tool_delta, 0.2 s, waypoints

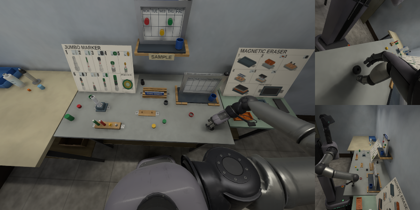R 315 575 210, 0 100 0, -96 0 -29, 37, tips 13 14 105, 20 64 106, 5 64 105, -8 34 55. Base. Head -12 59. Camera 1412, 0 86 52, 100 0 0

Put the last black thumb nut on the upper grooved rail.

R506501519500500500491t500505500i500494500m500495500r500500501 B500500500
